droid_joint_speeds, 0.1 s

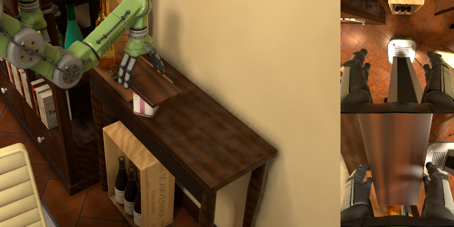R joints -12 35 -5 83 113 149 -52, 578 -119 132, 0 -9 -100, -100 -1 0, 126, tips 18 -73 147, 18 71 148, -18 71 148, -18 -71 148. L joints -28 -64 95 85 110 160 -133, 309 78 223, 0 0 -100, 0 -100 0, 126, tips 18 74 147, 18 -74 147, -18 -74 147, -18 74 147. Torso joints 741. Camera -120 -1194 1057, 46 60 -65, 81 -59 3

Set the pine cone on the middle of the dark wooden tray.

[0.00, -0.01, 0.04, 0.02, -0.11, 0.13, -0.11, 0.00, 0.000, 0.000, 0.000, 0.000, 0.000, 0.000, 0.000, 0.000, 0.000, 0.000, 0.000, 0.000, 0.00, 0.00, 0.00, 0.00, 0.00, 0.00, 0.00, 0.00, 0.000, 0.000, 0.000, 0.000, 0.000, 0.000, 0.000, 0.000, 0.000, 0.000, 0.000, 0.000, 0.000]
